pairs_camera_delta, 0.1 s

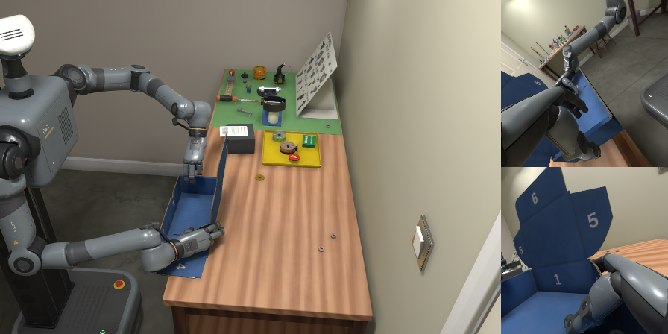R -149 205 1487, 18 -14 97, 96 -18 -20, 79, tips 22 -1 122, 28 94 125, 6 95 125, -13 40 66. L -205 25 1603, 0 79 62, 9 -62 78, 61, tips 17 -6 124, 27 -83 125, 6 -84 125, -13 -40 72. Base. Camera 1893, 3 -80 -61

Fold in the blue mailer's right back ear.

R: position x=-1 y=+12 z=+10 rotation rx=-1.9 ry=-0.2 rz=-1.3 grip=+11 thumb thumb_x=-20 thumb_y=-11 thumb_z=-4 index index_x=+0 index_y=-1 index_z=+0 middle middle_x=+0 middle_y=+0 middle_z=+0 ring ring_x=+0 ring_y=+0 ring_z=+0 | L: position x=+14 y=-1 z=-25 rotation rx=+0.8 ry=-0.7 rz=+0.4 grip=+3 thumb thumb_x=+0 thumb_y=-1 thumb_z=+0 index index_x=+0 index_y=-3 index_z=+0 middle middle_x=+0 middle_y=-2 middle_z=+0 ring ring_x=+0 ring_y=+0 ring_z=-3 | base forward=+0 left=+0 turn_left=+0.0
